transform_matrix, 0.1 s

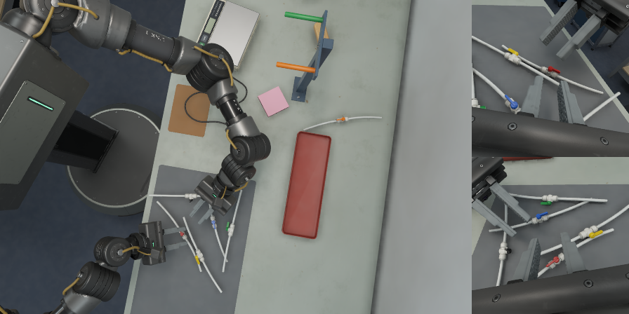R 496 -82 87, 61 43 -67, 58 -81 1, 30. L 510 -10 75, -21 -84 -50, -97 23 2, 22. Base. Camera 576 93 1175, -4 10 -99, 89 46 1
right matrix: 0.543 0.580 0.608 0.496 0.393 -0.815 0.426 -0.082 0.742 0.008 -0.670 0.087; gripper: 0.030
left matrix: -0.101 -0.973 -0.209 0.510 -0.489 0.231 -0.841 -0.010 0.867 0.017 -0.499 0.075; gripper: 0.022
base: 0.000 0.000 0.000

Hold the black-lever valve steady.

right matrix: 0.553 0.558 0.619 0.486 0.378 -0.830 0.411 -0.065 0.743 0.006 -0.670 0.088
left matrix: -0.252 -0.917 -0.309 0.504 -0.493 0.397 -0.774 0.004 0.833 -0.043 -0.552 0.072
